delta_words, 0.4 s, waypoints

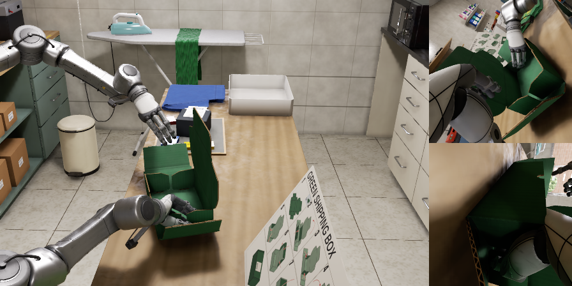R -56 770 1060, 78 60 18, -23 0 97, 0, tips 17 44 134, 23 58 136, 6 56 134, -11 54 130. L -165 648 1360, 48 87 -8, -33 26 91, 103, tips 9 9 133, 24 -111 135, 7 -109 135, -11 -111 131. Base. Camera 792, 0 44 90, 100 -1 0

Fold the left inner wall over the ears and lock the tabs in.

R right 1 down 6 near 1 tipaway 1 tipright 3 open 1t504534483i497478489m500491496r499498499 L down 7 away 35 tipaway 9 tipleft 1 close 17t502489501i500509500m500509500r500511500 B500500500
